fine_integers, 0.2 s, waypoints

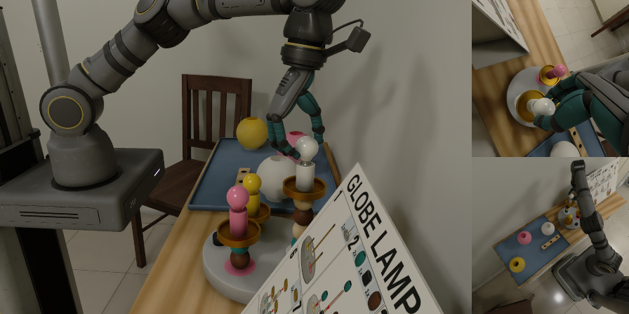R 522 -156 227, 41 15 -90, -84 -31 -44, 27, tips 13 19 105, 18 59 105, 4 58 105. Base. Camera 479 -659 410, -12 92 -38, 99 12 -3
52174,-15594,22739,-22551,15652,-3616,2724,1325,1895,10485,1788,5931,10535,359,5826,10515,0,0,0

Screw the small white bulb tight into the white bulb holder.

52225,-15555,22755,-23003,14874,-3438,2936,1338,1863,10465,1785,6079,10530,361,5950,10496,5,-7,0
